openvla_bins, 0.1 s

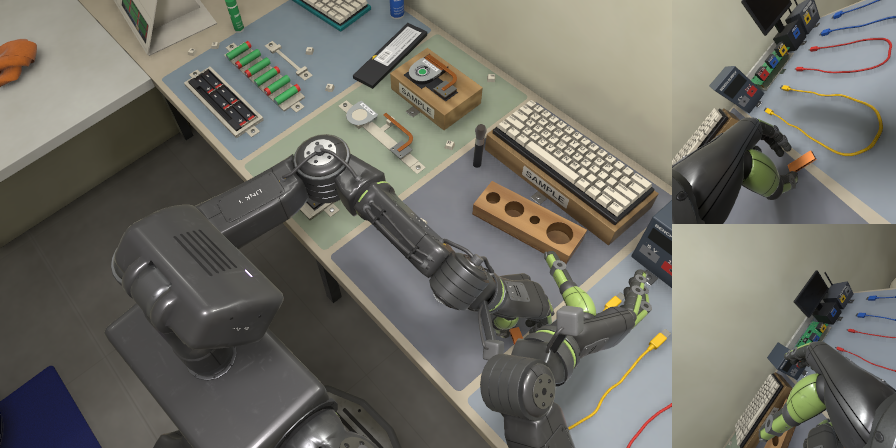R 341 60 844, 17 -70 69, 97 24 0, 96, tips 15 -12 123, 21 106 124, 4 106 125, -13 107 122, -28 104 102. L 302 173 1062, 12 53 84, -97 23 0, 30, tips 15 -24 124, 24 -70 125, 7 -69 125, -10 -40 66, -21 -39 60. Base. Camera 1067, -12 -53 -84

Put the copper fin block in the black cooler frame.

128 128 128 128 128 128 255 128 128 128 128 128 128 128 128 128 128 128 128 128 128 128 129 132 134 128 128 128 80 128 128 128 128 128 128 128 128 128 128 128 128 128 128 128 128 128 128
